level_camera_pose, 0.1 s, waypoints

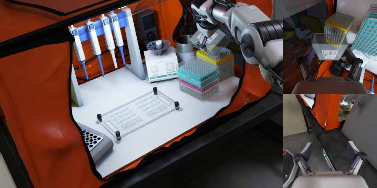R 523 659 1140, -93 37 5, -3 -21 98, 96. L 165 591 1226, 16 79 60, -76 48 -44, 88. Camera 758, -8 54 84, 99 15 0
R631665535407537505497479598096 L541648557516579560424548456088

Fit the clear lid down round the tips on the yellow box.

L541648556516579560424548457086
